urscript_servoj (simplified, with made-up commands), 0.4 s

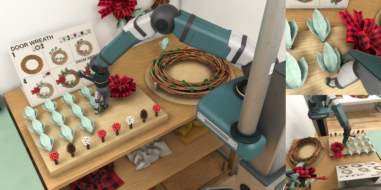R joints -37 63 73 44 97, 527 394 19, -31 52 -80, 40 -69 -60, 8, tips 15 32 124, 17 67 108, 6 43 74. Torso joints 717. Base. Camera -434 761 940, 65 -41 -64, -55 -83 -3
servoj([-0.6477, 1.0979, 1.2777, 0.7704, 1.6915])
rq_move(233)
set_thumb([0.015, 0.032, 0.124])
set_index([0.017, 0.067, 0.108])
set_middle([0.006, 0.043, 0.074])
set_torso([0.717])
set_base([0.000, 0.000, 0.0000])

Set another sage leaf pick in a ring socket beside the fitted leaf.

servoj([-0.6479, 1.0966, 1.2786, 0.7688, 1.6919])
rq_move(244)
set_thumb([0.017, 0.043, 0.122])
set_middle([0.006, 0.043, 0.075])
set_base([0.000, 0.000, -0.0002])
